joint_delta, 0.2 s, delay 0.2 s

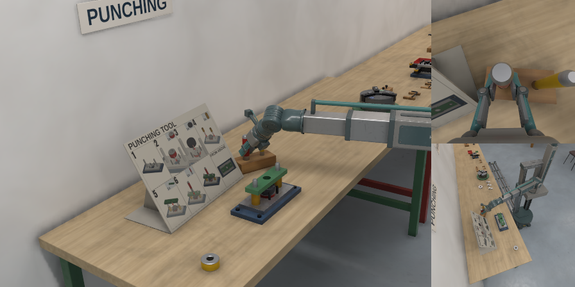R joints 73 91 106 117 -29 -57 -135, 198 -800 936, -23 -64 -73, -94 34 0, 24. Torso joints 603. Base. Camera 1608 158 1686, -73 -57 -39, -60 80 -6

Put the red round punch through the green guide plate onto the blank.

R499540500500510464480476
